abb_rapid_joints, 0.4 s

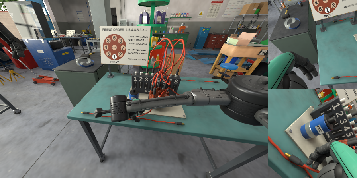R joints 104 18 -99 111 49 -105 90, 488 -22 853, 4 -35 -94, 99 -10 8, 24, tips 15 27 124, 24 66 125, 6 66 125, -10 40 66, -22 39 60. L joints 109 75 -47 101 94 -105 44, 459 349 1162, -6 -30 -95, -98 -18 12, 24, tips 15 -27 124, 23 -66 125, 7 -66 125, -10 -40 66, -22 -39 60. Torso joints 169. Base. Head 0 22. Camera 193 0 1228, 82 0 -57, 0 -100 0
T_ROB_R: MoveAbsJ [104.2,18.0,-98.7,110.7,49.1,-105.3,89.7], vmax, fine, tool0;
T_ROB_R: g_MoveTo 23.7;
T_ROB_R: Set_thumb [15.2,27.4,124.4];
T_ROB_R: Set_index [24.2,66.2,125.4];
T_ROB_R: Set_middle [6.1,66.1,125.3];
T_ROB_R: Set_ring [-9.8,40.4,65.7];
T_ROB_R: Set_little [-21.7,39.2,59.9];
T_ROB_L: MoveAbsJ [109.2,75.0,-47.2,100.9,93.7,-104.6,43.9], vmax, fine, tool0;
T_ROB_L: g_MoveTo 23.6;
T_ROB_L: Set_thumb [15.2,-27.2,124.5];
T_ROB_L: Set_index [23.5,-65.9,125.5];
T_ROB_L: Set_middle [6.6,-65.8,125.3];
T_ROB_L: Set_ring [-9.7,-39.9,66.3];
T_ROB_L: Set_little [-21.6,-39.3,59.6];
Set_torso [168.9];
Set_base [0.0,0.0,0.0];
Set_head [0.0,22.1];

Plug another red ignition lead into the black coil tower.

T_ROB_R: MoveAbsJ [102.6,14.2,-97.4,104.3,48.8,-104.8,91.5], vmax, fine, tool0;
T_ROB_R: g_MoveTo 23.8;
T_ROB_R: Set_thumb [15.2,27.8,124.3];
T_ROB_R: Set_index [23.9,65.6,126.0];
T_ROB_R: Set_ring [-9.8,40.4,65.8];
T_ROB_R: Set_little [-21.5,39.2,59.9];
T_ROB_L: MoveAbsJ [109.1,75.1,-47.2,100.9,93.7,-104.6,43.8], vmax, fine, tool0;
T_ROB_L: g_MoveTo 23.4;
T_ROB_L: Set_thumb [14.8,-27.1,124.3];
T_ROB_L: Set_index [23.4,-65.9,125.1];
T_ROB_L: Set_middle [6.6,-65.9,125.4];
T_ROB_L: Set_ring [-9.8,-40.0,65.5];
T_ROB_L: Set_little [-21.0,-38.9,59.4];
Set_head [0.1,22.2];
